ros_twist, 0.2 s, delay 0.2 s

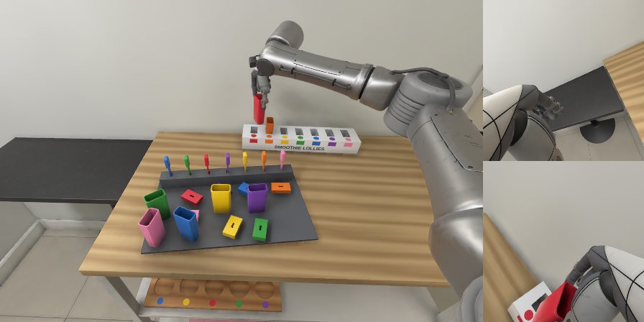R 824 -317 1009, -1 1 -100, 100 0 -1, 31, tips 13 17 134, 16 79 135, 7 49 68, -11 47 60. L 561 353 1127, 0 0 -100, -100 0 0, 104, tips 9 10 133, 25 -112 135, 7 -113 135, -11 -113 131. Base. Head -18 39. Camera 137 -26 1351, 73 -24 -63, -31 -95 0

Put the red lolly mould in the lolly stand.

right_twist: {linear: {x: 0.092, y: -0.012, z: -0.107}, angular: {x: 0.01, y: 0.01, z: -0.60}}
right_gripper: {position: 0.015}
right_thumb: {thumb_x: 0.000, thumb_y: 0.000, thumb_z: 0.000}
right_index: {index_x: 0.000, index_y: 0.000, index_z: 0.000}
right_middle: {middle_x: 0.000, middle_y: 0.000, middle_z: 0.000}
right_ring: {ring_x: 0.000, ring_y: 0.000, ring_z: 0.000}
left_twist: {linear: {x: 0.000, y: 0.002, z: -0.001}, angular: {x: 0.00, y: 0.00, z: 0.00}}
left_gripper: {position: 0.104}
left_thumb: {thumb_x: 0.000, thumb_y: 0.000, thumb_z: 0.000}
left_index: {index_x: 0.000, index_y: 0.000, index_z: 0.000}
left_middle: {middle_x: 0.000, middle_y: 0.000, middle_z: 0.000}
left_ring: {ring_x: 0.000, ring_y: 0.000, ring_z: 0.000}
cmd_vel: {linear: {x: 0.000, y: 0.000}, angular: {z: 0.00}}
head: {pan: 0.00, tilt: 0.00}
